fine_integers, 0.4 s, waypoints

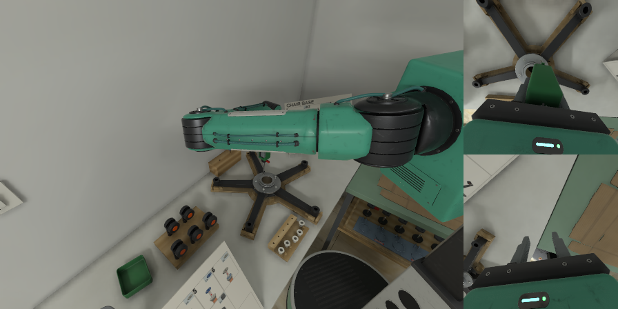R 453 -207 167, 0 0 -100, -45 -89 0, 47. L 515 263 215, -1 0 -100, 43 -90 0, 42. Base. Camera -168 610 852, 74 -19 -65, -30 -95 -5
45270,-20702,16699,30504,-7330,-44,4720,51471,26343,21451,-30629,-6887,96,4184,0,0,0

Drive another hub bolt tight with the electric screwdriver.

45236,-20722,16693,30502,-7331,-58,4720,51558,26250,21655,-30280,-8327,12,3178,-2,0,2
